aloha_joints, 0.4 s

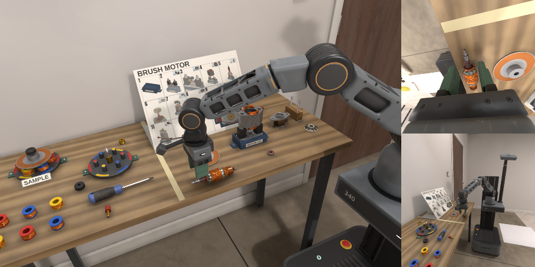R joints 29 49 68 0 64 151, 559 -280 68, -1 0 -100, 0 -100 0, 40. Torso joints 433. Base. Camera 777 345 634, -29 -78 -56, -92 39 -6
[0.510, 0.851, 1.192, -0.005, 1.113, 2.633, 0.43, 0.433, 0.000, 0.000, 0.000]

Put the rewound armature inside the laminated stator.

[0.503, 0.913, 1.186, -0.005, 1.057, 2.633, 0.43, 0.433, 0.000, 0.000, 0.000]
